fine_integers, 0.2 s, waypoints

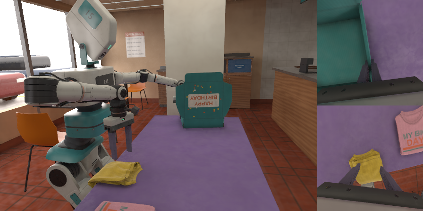R 303 -238 123, 0 0 -100, -42 -91 0, 75. L 473 595 35, 0 0 -100, -99 -17 0, 9. Base. Camera 644 -1042 529, -20 95 -23, 98 20 -4
30287,-23765,12316,30650,-6721,27,7530,47297,59513,3498,24015,-20203,5,902,0,0,0

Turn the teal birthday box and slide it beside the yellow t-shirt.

30281,-23768,12298,30652,-6703,23,7530,47049,58086,3495,24002,-20229,-55,8,7,1,3
